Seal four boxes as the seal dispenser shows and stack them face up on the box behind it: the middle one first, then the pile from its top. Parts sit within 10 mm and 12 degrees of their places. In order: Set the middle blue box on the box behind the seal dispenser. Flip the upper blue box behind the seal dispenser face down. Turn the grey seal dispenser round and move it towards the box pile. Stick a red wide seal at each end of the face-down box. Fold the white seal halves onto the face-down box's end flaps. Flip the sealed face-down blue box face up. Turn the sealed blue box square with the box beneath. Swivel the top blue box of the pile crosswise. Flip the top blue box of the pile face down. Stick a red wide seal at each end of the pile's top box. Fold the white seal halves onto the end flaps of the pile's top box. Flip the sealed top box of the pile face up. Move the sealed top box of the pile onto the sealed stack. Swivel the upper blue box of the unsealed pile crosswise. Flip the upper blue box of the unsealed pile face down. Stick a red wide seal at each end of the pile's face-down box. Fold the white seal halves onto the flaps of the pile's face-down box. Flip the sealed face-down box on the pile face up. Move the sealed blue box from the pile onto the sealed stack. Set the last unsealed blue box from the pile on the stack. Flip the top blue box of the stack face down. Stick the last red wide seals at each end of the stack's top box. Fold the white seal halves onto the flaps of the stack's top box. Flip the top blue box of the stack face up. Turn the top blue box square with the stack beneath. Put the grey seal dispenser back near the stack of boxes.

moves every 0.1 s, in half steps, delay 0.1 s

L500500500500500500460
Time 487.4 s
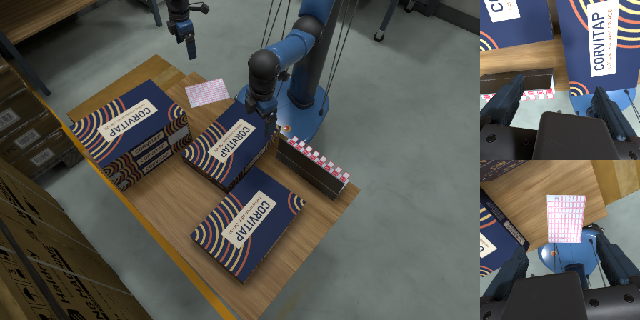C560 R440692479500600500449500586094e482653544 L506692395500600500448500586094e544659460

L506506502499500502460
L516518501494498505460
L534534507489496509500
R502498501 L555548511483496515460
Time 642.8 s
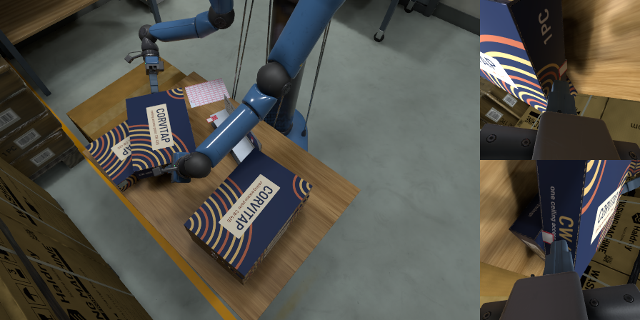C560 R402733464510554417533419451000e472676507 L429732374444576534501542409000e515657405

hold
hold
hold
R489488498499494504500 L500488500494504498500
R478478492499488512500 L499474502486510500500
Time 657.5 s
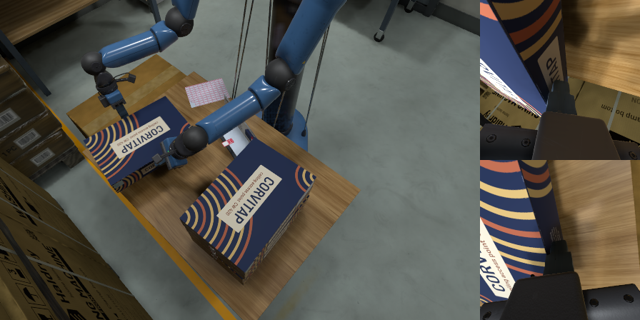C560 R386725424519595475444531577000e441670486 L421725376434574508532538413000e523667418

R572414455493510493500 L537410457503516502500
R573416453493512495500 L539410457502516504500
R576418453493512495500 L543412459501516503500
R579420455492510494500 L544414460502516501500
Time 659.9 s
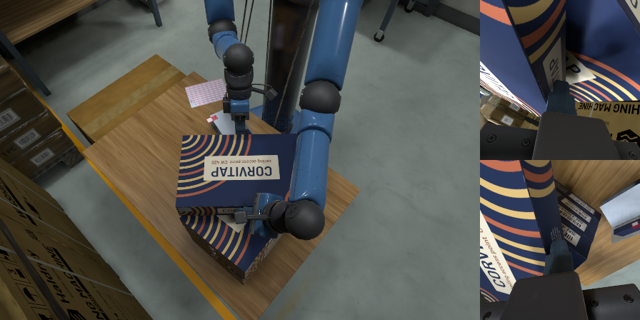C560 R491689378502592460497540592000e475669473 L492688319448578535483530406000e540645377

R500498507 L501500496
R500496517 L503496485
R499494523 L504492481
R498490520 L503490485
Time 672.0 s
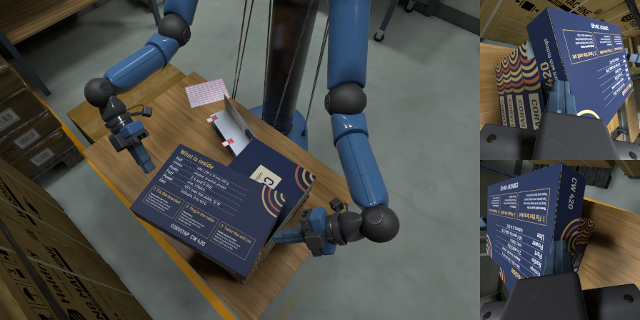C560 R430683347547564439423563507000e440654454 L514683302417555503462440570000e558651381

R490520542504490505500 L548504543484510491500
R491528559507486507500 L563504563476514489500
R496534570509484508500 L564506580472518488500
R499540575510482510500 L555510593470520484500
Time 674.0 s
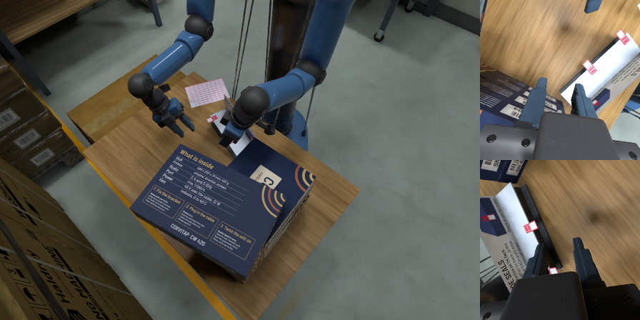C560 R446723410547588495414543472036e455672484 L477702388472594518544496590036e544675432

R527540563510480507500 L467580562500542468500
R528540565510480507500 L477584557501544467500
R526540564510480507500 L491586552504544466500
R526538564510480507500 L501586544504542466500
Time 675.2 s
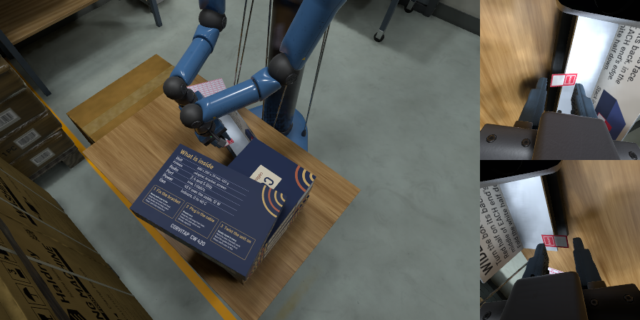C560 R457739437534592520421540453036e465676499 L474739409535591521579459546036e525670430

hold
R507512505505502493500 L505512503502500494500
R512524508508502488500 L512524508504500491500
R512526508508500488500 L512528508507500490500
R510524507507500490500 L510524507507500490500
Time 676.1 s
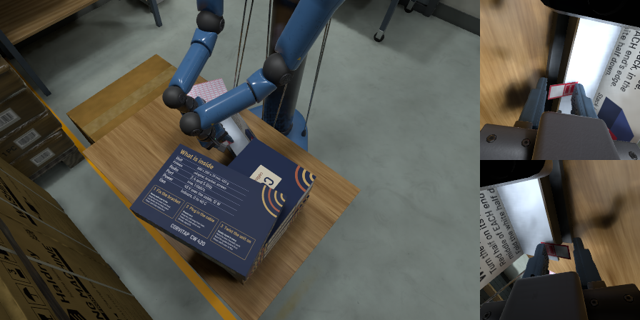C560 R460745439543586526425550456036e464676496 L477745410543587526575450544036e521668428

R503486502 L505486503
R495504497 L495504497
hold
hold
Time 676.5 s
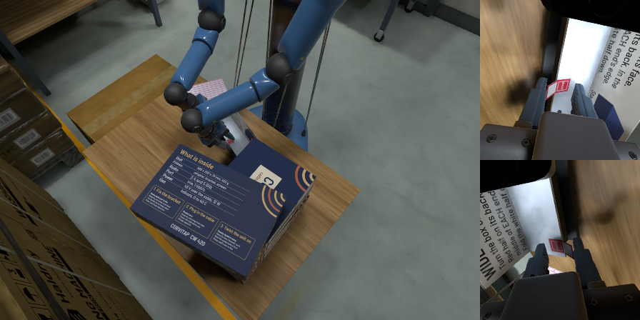C560 R461744439543587526425550456036e464676497 L478744411543587525575450544036e521668428

R498500499 L500500500
hold
hold
hold
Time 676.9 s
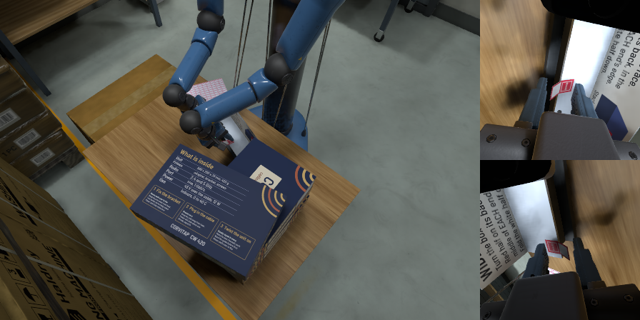C560 R460744439543586526425550456036e464676496 L477744411543587526575450544036e521668428

R500500500500500500464 L500500500500500500464
hold
hold
hold
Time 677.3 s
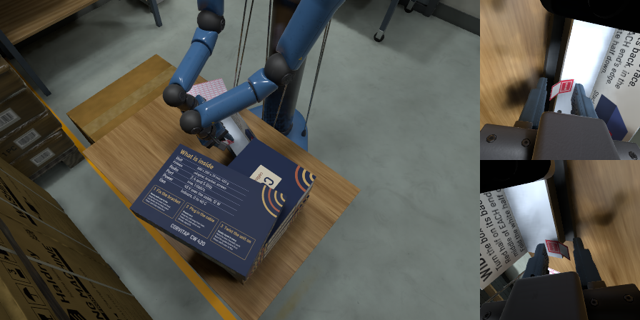C560 R460744439543586526425550456033e464676496 L477744411543587526575450544034e521668428

hold
hold
hold
hold
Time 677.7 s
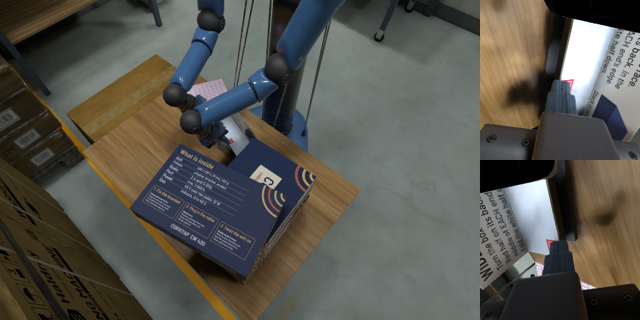C560 R461744439543586526425550456000e464676496 L477744411543587525575450544000e521668428

R498496499 L500496500
R497490498 L498490499500498500500
R494482488499504502500 L492478497497492505500
R487472477499508502500 L484464491492484512500
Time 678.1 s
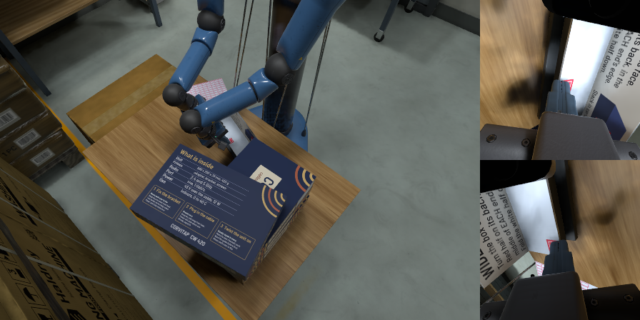C560 R460742438543587526425550457000e463676496 L477742410542587526574451545000e523669428

R480466462501512503500 L477452487490474518500
R473464447499516504500 L473442483489466524500
R467464438498518506500 L471436475489460526500
R467462436498520506500 L476432471489458526500
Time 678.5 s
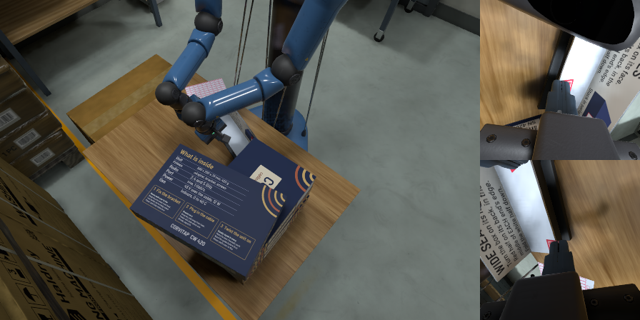C560 R454734427543588520419547466000e460674489 L471729406519595525567469568000e530672430

R468462437498520506500 L482428466489458526500
R468460437500520507500 L488424460491458528500
R467458436500520507500 L496420453491456528500
R468456434498520506500 L502418448493456527500
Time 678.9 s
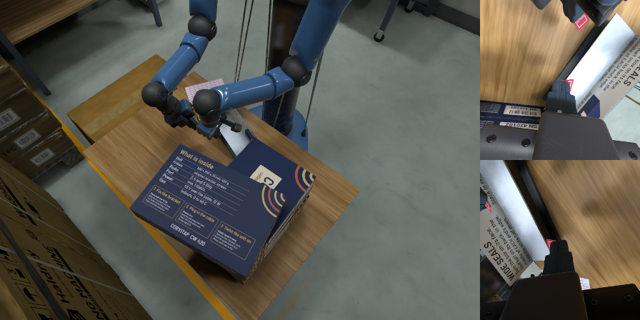C560 R448726415541590514413543477000e455671478 L468714399494598520549485586000e537674431

R468454434498520506500 L506414441493456527500
R467452436500522507500 L510414436495454525500
R467450436500522507500 L513414431496454524500
R468450437500520507500 L515416425499456523500
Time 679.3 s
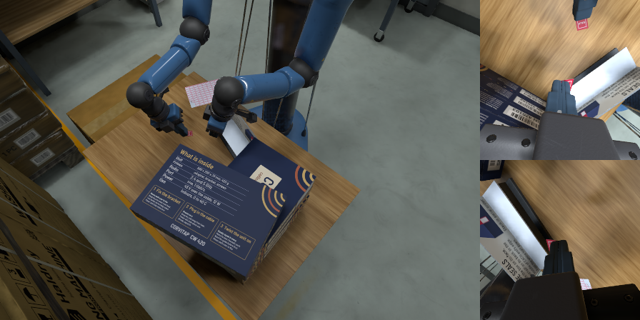C560 R440716400538592507408539492000e450665468 L470696386470595510519496598000e541674429

R470448438500520507500 L520420419500456522500
R472448439501520506500 L523426414502456518500
R473446440501520506500 L525436411503458517500
R475446441500520507500 L527446404504460512500
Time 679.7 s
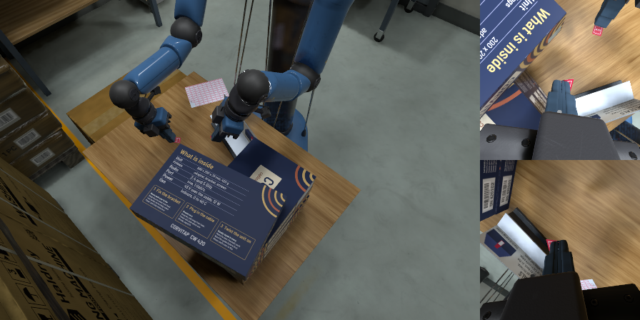C560 R434705386535594502406534506000e445658457 L475678368454589497486496599000e540672421

R478448444500518507500 L528458400507462507500
R481450446501518506500 L528470396512464504500
R486452447501518506500 L532480393516464501500
R489454446499518504500 L534490395517466500500
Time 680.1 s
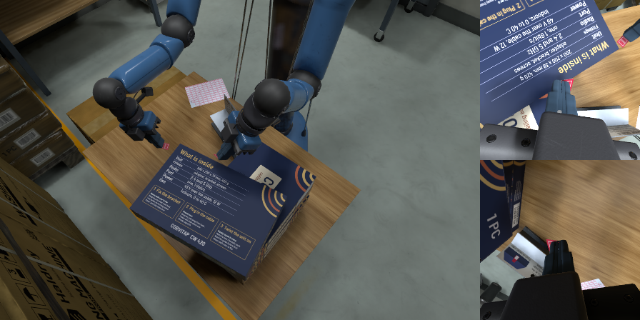C560 R429693374530595498407530520000e442648447 L481670345451587490459487590000e537666406

R491456446499518504500 L540498396519468496500
R496456446501518506500 L545504400522470493500
R503458443498518506500 L551508404527470489500
R512460440498518506500 L558516412532470486500
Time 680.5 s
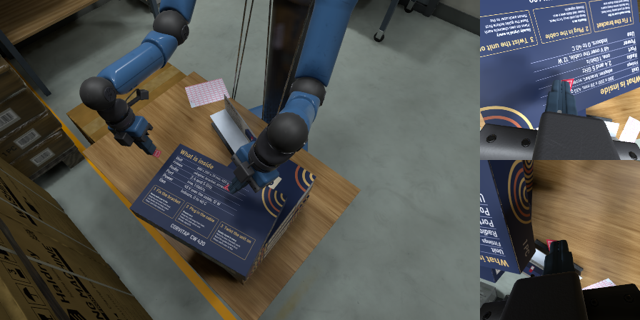C560 R428683360525597493410526534000e441638438 L492670320458590495435474572000e538656389

R518464439499518504500 L565518423533472484500
R524468441498518503500 L569518436534476482500
R524476451498514503500 L559514453530480484500
R518484466499510502500 L543508473521486490500
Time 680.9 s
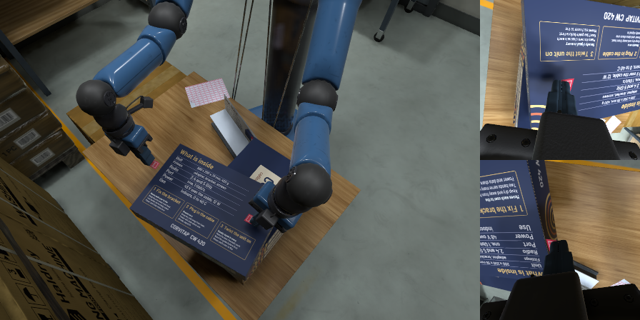C560 R432676347521597490414523545000e444627430 L505674305468594512420467550000e540641373

R510490482 L524504490512492494500
R503496495497502501500 L509500497
hold
hold
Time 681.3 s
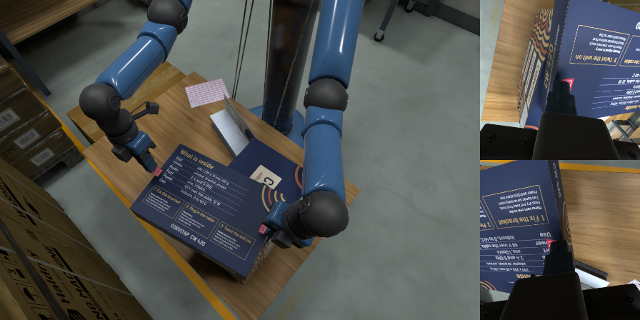C560 R434675345520597489415523547000e444625428 L509675303470594516418466545000e541637370

hold
hold
hold
R500498500 L500500500
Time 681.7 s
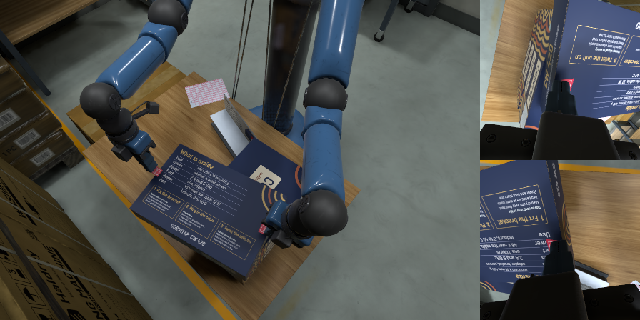C560 R434675345520597488415524547000e444625428 L509675303470594516418466546000e541637371

R498498499
L500500500
R500500500
hold
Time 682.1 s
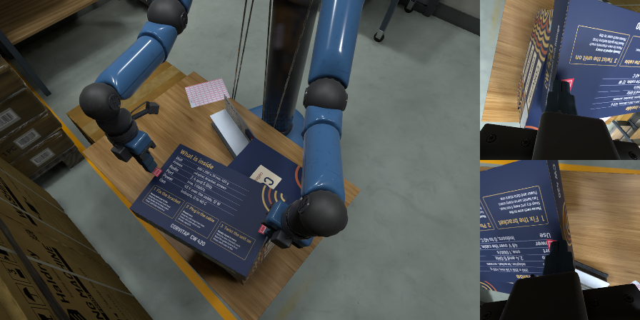C560 R433675345520597488415524547000e444624428 L509675303470594516418466546000e541637371

R502502501 L500500500
R502510501 L502508501
R502518501 L501516503
R500522500503500499500 L499522502
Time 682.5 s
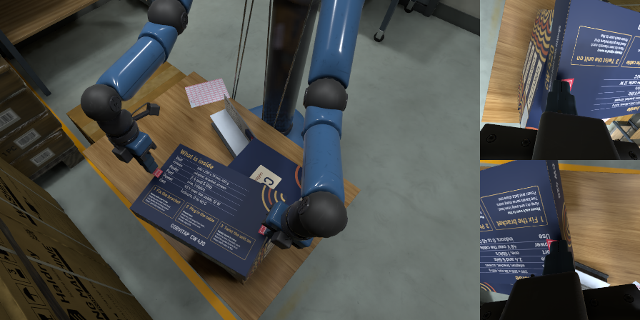C560 R434677345520597488415524547000e444625428 L509677303470594516418466546000e541638371

R500522500 L500522500
R500516500 L502518501502500501500
R501512503 L500512500
L500504500
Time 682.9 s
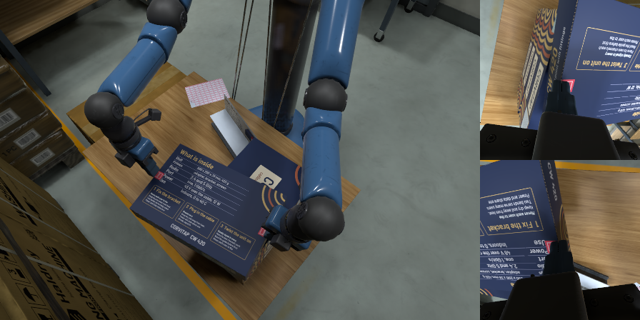C560 R434681345521597490415523548000e444623428 L509681303470594517418466545000e541638371

hold
hold
R500500500
hold
hold
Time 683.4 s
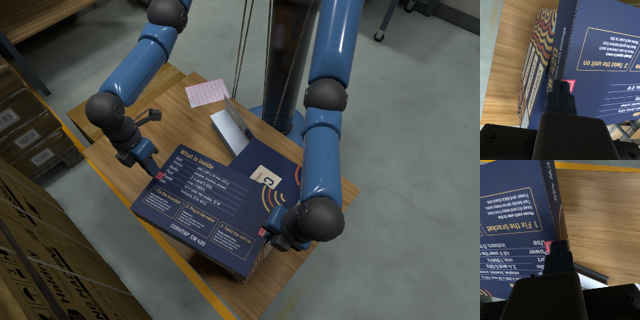C560 R434681345521597490415523548000e444623428 L509681303470594516418466546000e541638371

hold
R500500500500500500516 L499502502500500500516
hold
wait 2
L500500500
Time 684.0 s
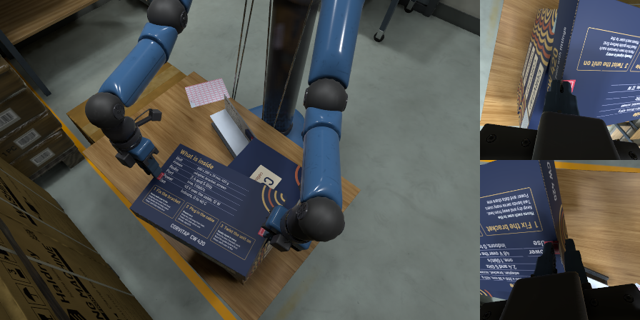C560 R434681345521597490415523548016e444623428 L509681304470594517418466545016e541639371

hold
R502504501 L499502502
R503512499 L495514504
R503514499499500502500 L495516504
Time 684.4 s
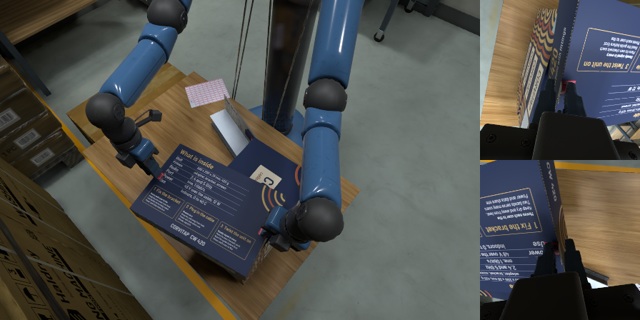C560 R434683345521597490415523548016e444623428 L508683304470594517418466545016e541639372

hold
R499500502498500496500 L501500498502500501500
R493494503495500489500 L506494495504500505500
R482492509490500483500 L517490490506500512500
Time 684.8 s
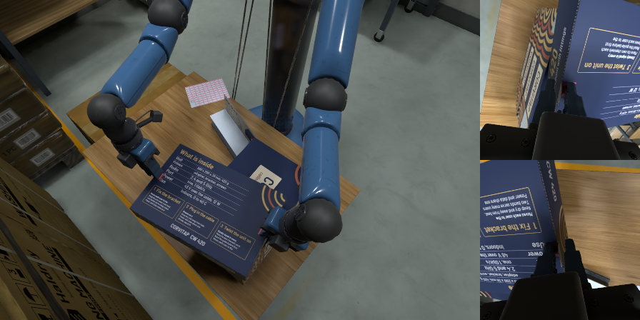C560 R433683345524596487416527547016e443625429 L509683303468593518418464545016e542638371

R471494517487500477500 L529494486509500516500
R474514516485500473500 L526512487509500518500
R490536508485500473500 L511534495509500518500
R506540499487500477500 L496538502507500515500
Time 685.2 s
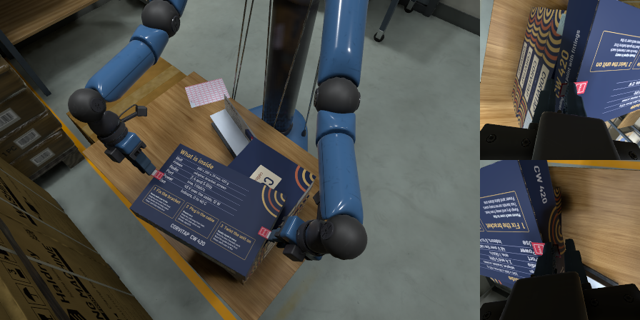C560 R429687348543587476424549542016e436630434 L513687301455586525425449542016e547632366

R513520492491500484500 L488522506504500508500
R513506492 L488506506502500504500
R507500497498500499500
R498498503 L503498499
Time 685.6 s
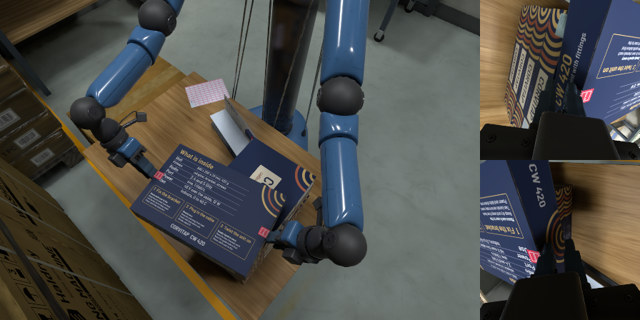C560 R431689346548584474427554541016e435630434 L511688302453584526426446541016e547631366

R484496509 L513496495
R480494511494498501500 L518494491497500505500
R488494506486498503500 L512494494490500510500
R498496503479500505500 L504496498483502515500
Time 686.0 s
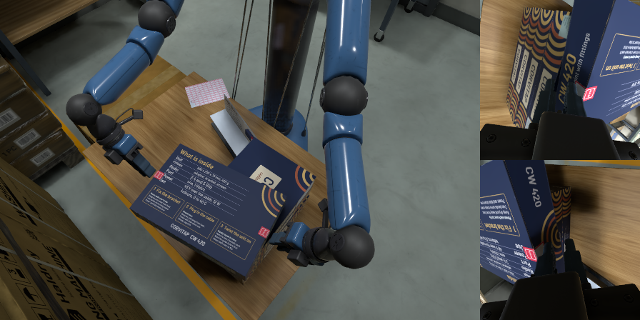C560 R428688348547583470426556537016e435634438 L514688300449583524429444543016e549632366

R501496503473498508500 L503496502478502519500
R501494503470498508500 L503494502477502523500
R498494503468498507500 L503494499477502523500
R498494503468498507500 L503494499475502522500
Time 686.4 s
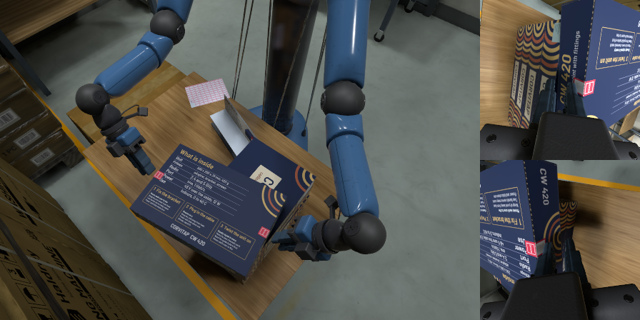C560 R428687348543577453422558524016e438647448 L515687300437577511438442554016e553643374

R499494502470498508500 L502494501475502522500
R499494502473498508500 L503494499478502521500
R501494503474498506500 L503494499482502519500
R501496503482500505500 L502496501486500513500
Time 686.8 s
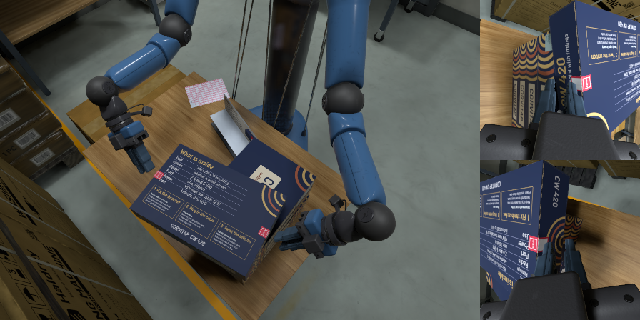C560 R428685349539568438418557510016e441656456 L515685300426567500448443564016e557650380

hold
hold
hold
hold
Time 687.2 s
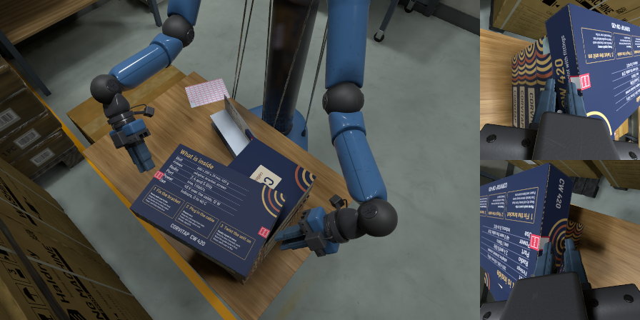C560 R427685349538566436418556509016e442657457 L515685300425566497449444566016e557652382

R505508496498498499484 L495508504502502501484
R512518494 L490518508
R520526489 L482526512
R526528487 L477528513
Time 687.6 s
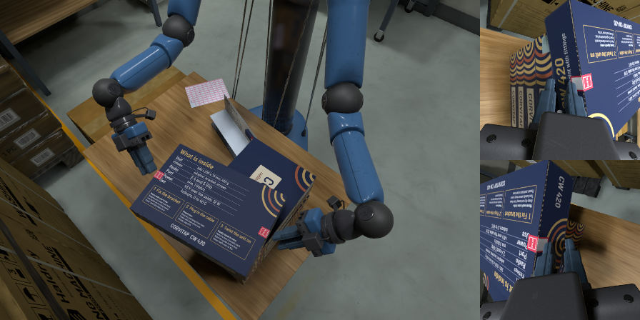C560 R430689347539565435418557508008e442657457 L513689302424565499450443566002e556653382

R525518488 L477520513
R518508491 L479508512
R515500493 L487500508
R512496494 L488496506
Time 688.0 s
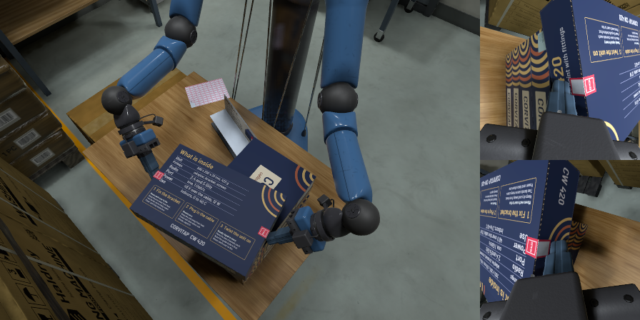C560 R433691345539566435418556508000e444657456 L510692303425566498449444566000e555654385

R512488494 L488488506
R511478495 L488480506
R512474496 L488478506
R512478496 L490480508
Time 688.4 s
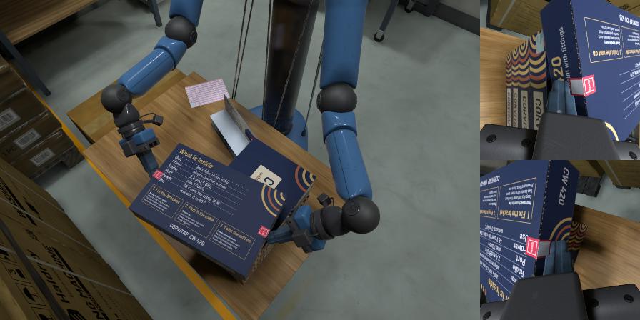C560 R433689345538567436418556509000e444657456 L509688303425566497449444565000e554655385

R512484496 L490484508
L490492508
R512492496
hold
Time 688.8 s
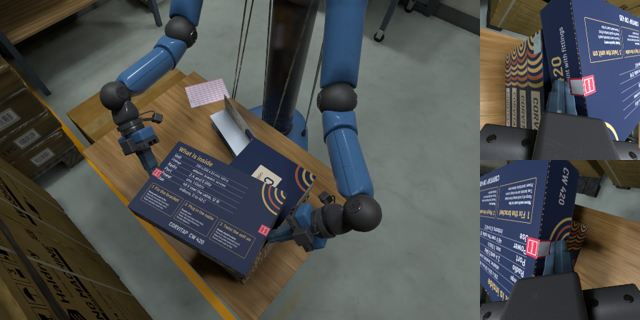C560 R433688345538567436417556509000e444657456 L509688303425566497449444565000e554655385

hold
hold
R505488503500496493500 L485490519508504506500
R498482511504492488500 L478484531518506510500
R490476518507488483500 L472480544527508514500
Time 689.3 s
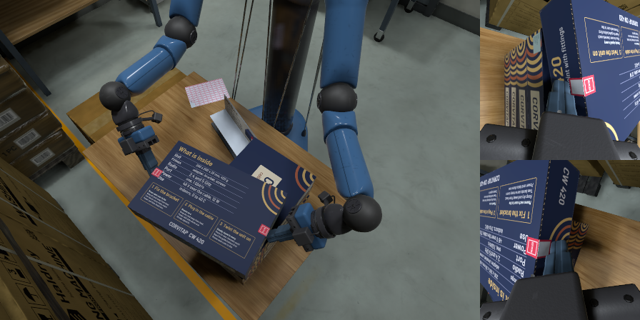C560 R432687347542567438419558509000e442655455 L508686306424565502451439562000e554654384

R483472525510486478500 L469476552532508517500
R481470528511488476500 L467472555535508519500
R481468531514488476500 L469470556535508519500
R483466532514488476500 L473470554535508519500
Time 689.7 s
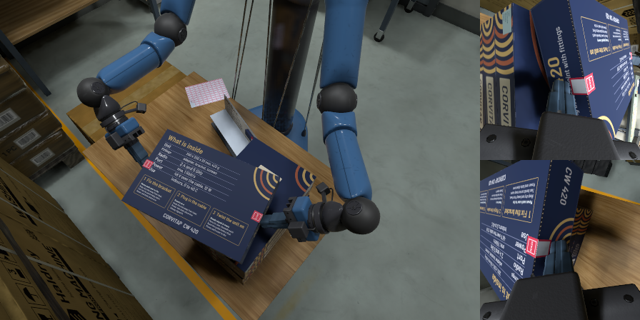C560 R427683352555565447428568509000e434649452 L504682315418554518460423549000e554654384

R486466531513490475500 L472472551535506519500
R487468533514492473500 L473472550535504519500
R487470533515494474500 L476472549536504518500
R492470533517494473500 L477472547536502518500
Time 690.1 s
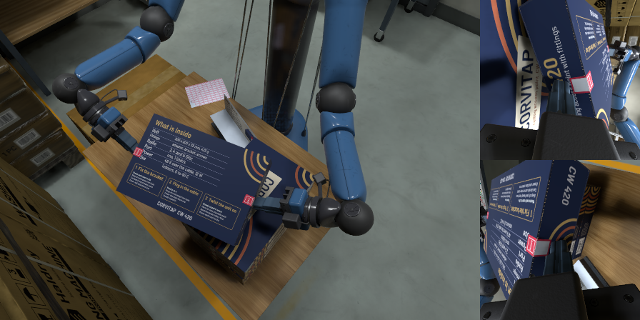C560 R422677360569559459440579514000e426642450 L500677325413537533472408528000e553655386

R496470531517496473500 L479474544536502518500
R500470529517498473500 L484474540536500518500
R505472528518500471500 L487474537537500516500
R510474524518502471500 L492474533537500513500
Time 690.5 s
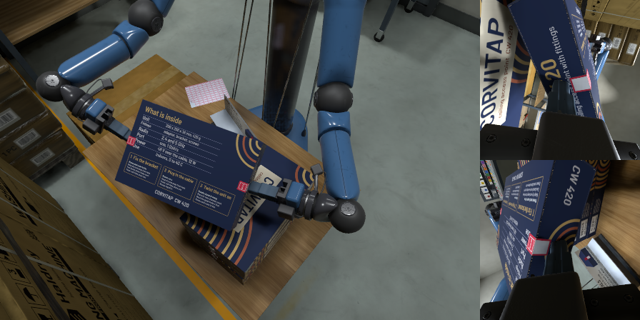C560 R419672367581549467457587525000e421637449 L497672333410516540483401501000e553658390

R514476522518502471500 L495474528538498512500
R518476520520504470500 L501474523539496510500
R523476516520504470500 L505476518538496509500
R525480513522506469500 L510478514539496507500
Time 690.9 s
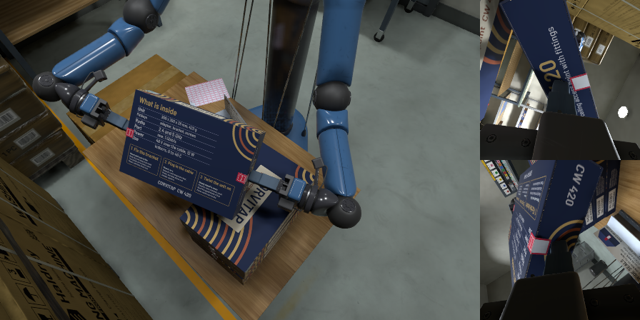C560 R421667372589536471477589539000e420637450 L498668337408498540490404473000e554662394

R526482508523508470500 L512480511538494504500
R527484504525508471500 L512482508538494502500
R528484502525506471500 L513484506538492502500
R527484499525506474500 L514486505538490502500
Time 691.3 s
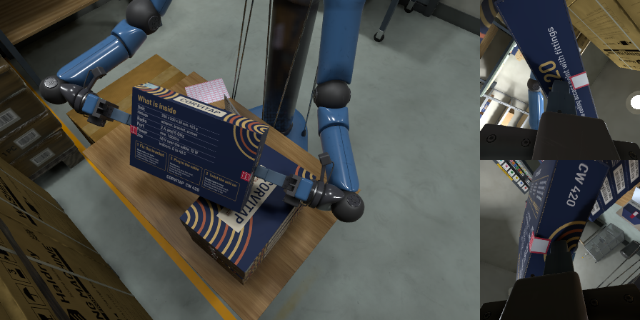C560 R425664373593521471499583556000e421640451 L502664338407486533494416447000e556665400

R525486495525508474500 L514486505537490499500
R526488491527508475500 L515486503538490497500
R524488490527508475500 L515488503537488496500
R523488487527508475500 L514490505535488495500
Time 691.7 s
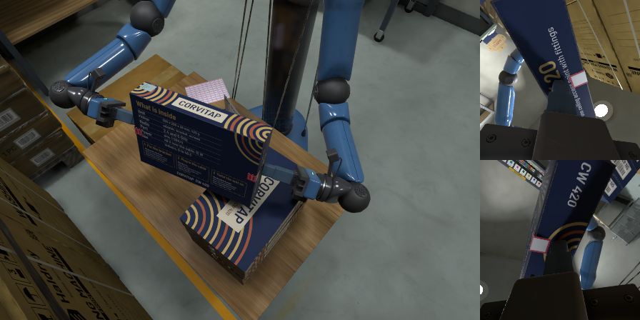C560 R428662372594510468517568571000e423643452 L506663338404481520497434425000e558669407

R522490486529508476500 L512492504535488495500
R521490483529508479500 L512494504535486495500
R521490480529508479500 L514494505536486493500
R519492479530508482500 L513496506536486493500
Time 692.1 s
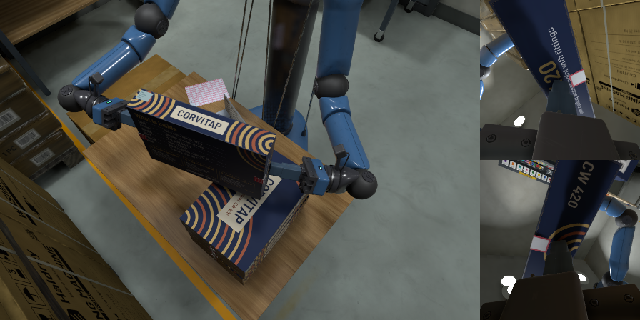C560 R431661369593501463532547582000e425645453 L510662338402483505503457410000e559672416

R518494478531508483500 L514496507536486493500
R517496475531510483500 L514498507535486492500
R518496474530512484500 L514498507533486494500
R517498473531510487500 L513500509533486494500
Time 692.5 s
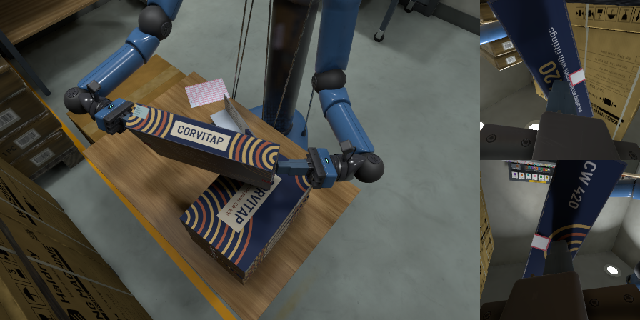C560 R433661364590499456543521588000e428647453 L514663339401490490512482402000e559674424

R517500473532510488500 L515502510535484492500
R518502474531512490500 L513502509535484492500
R518506474533512491500 L513502509533486494500
R519506472533510494500 L512504511533486494500
